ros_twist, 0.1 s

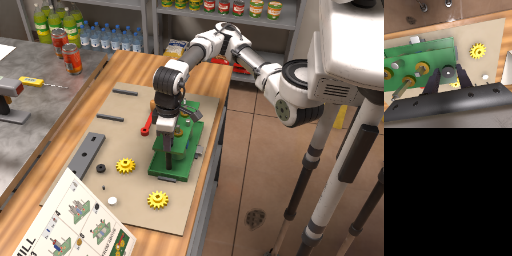R 588 82 150, 0 0 -100, -6 100 0, 39. Base. Camera 372 836 938, 14 -72 -68, -98 -22 3

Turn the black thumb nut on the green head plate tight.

twist: {linear: {x: 0.000, y: 0.000, z: 0.000}, angular: {x: 0.03, y: 0.01, z: 2.18}}
gripper: {position: 0.039}
cmd_vel: {linear: {x: 0.000, y: 0.000}, angular: {z: 0.00}}
